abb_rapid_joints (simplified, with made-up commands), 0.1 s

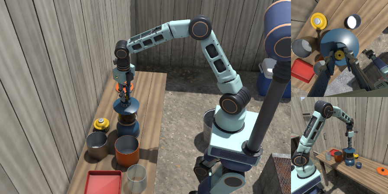R joints 23 32 33 90 -19 64 -140, 557 0 281, 1 0 -100, -43 -90 0, 26. Torso joints 419. Base. Camera 147 981 1236, 22 -71 -67, -96 -29 -1
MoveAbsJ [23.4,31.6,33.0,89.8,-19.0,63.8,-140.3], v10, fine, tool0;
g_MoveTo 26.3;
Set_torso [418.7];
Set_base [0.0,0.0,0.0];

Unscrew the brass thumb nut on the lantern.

MoveAbsJ [26.3,32.7,37.5,89.8,-21.6,64.4,-158.4], v200, fine, tool0;
g_MoveTo 20.5;
Set_base [-0.1,0.0,0.0];
